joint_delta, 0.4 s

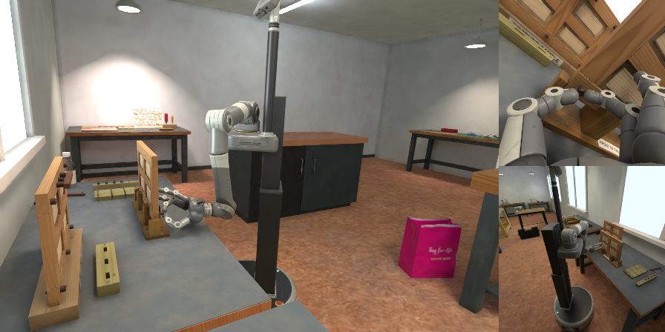R joints -76 89 6 98 93 -127 96, 352 515 89, 88 48 5, 34 -69 64, 7, tips 0 -17 158, 30 95 176, 0 13 160, -30 95 176. Torso joints 942. Base. Camera -63 1630 567, 6 -97 -22, -100 -7 5

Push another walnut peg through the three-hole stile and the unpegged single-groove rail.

R525510504457475513463493t500512493i500500500m500480489r500500500 T502 B500500500
